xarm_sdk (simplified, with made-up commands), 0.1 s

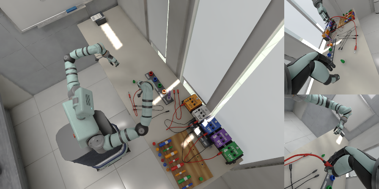R 567 -22 273, 0 1 -100, 0 100 1, 9, tips 13 29 104, 18 50 105, 4 51 104. L 497 321 222, 0 0 -100, -65 76 0, 20, tips 12 -23 104, 18 -56 105, 4 -56 105. Base. Camera 340 -623 1509, 15 40 -90, 86 -51 -8
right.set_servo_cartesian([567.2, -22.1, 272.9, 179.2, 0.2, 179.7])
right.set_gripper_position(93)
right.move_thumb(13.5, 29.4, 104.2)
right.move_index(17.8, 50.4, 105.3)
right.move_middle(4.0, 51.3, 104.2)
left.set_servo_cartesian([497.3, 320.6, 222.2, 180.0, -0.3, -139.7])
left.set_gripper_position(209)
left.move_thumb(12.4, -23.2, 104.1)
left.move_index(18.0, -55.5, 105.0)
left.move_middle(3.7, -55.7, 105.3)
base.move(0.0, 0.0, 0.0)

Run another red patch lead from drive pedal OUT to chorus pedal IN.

right.set_servo_cartesian([567.1, -22.6, 272.4, 180.0, 0.1, 179.7])
right.set_gripper_position(0)
right.move_thumb(16.4, 45.6, 98.2)
right.move_index(16.6, 38.9, 100.3)
right.move_middle(4.0, 47.1, 102.4)
left.set_servo_cartesian([497.0, 321.2, 222.2, 180.0, -0.3, -139.7])
left.move_thumb(13.0, -24.0, 104.1)
left.move_index(17.3, -55.4, 105.0)
left.move_middle(3.8, -55.1, 105.1)
